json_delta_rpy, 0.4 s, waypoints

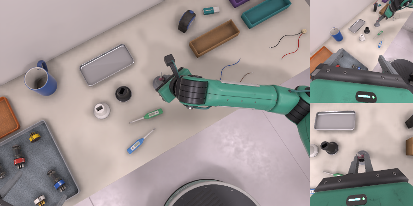R 677 -196 65, 53 3 -85, 6 -100 0, 18. L 609 252 271, 39 -64 -67, -91 -38 -18, 110. Camera 478 -1 988, 17 -13 -98, -63 -78 0

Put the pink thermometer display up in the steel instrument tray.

{"right": {"position": {"x": 6.8, "y": 4.0, "z": 55.5}, "rotation": {"roll": 2.7, "pitch": 1.6, "yaw": -3.0}, "grip": 0.10}, "left": {"position": {"x": -0.1, "y": 0.0, "z": 0.1}, "rotation": {"roll": 0.0, "pitch": -0.1, "yaw": 0.0}}}
